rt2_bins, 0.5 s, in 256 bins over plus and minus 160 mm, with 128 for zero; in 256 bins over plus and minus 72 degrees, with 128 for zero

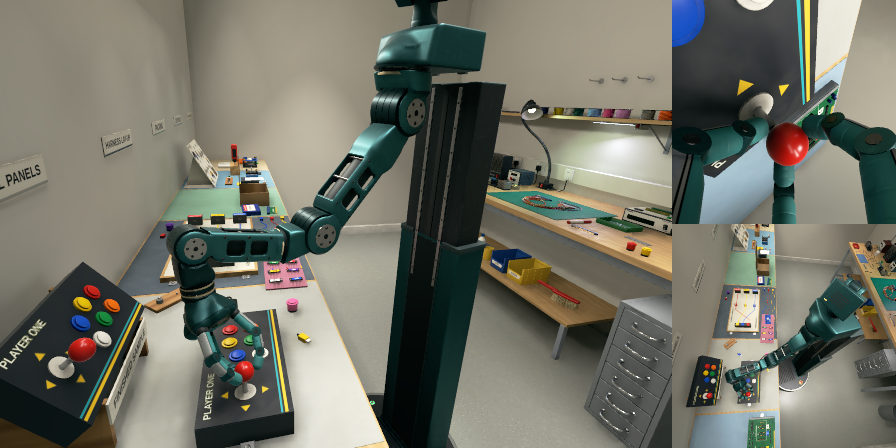R 520 171 98, -31 67 -68, -28 62 74, 33, tips 0 -24 152, 22 13 153, -21 12 153. Base. Camera 639 679 553, -48 -81 -33, -87 50 4

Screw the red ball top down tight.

0 125 129 128 128 128 20 232 128 135 124 119 123 122 138 123 123 128 128 128
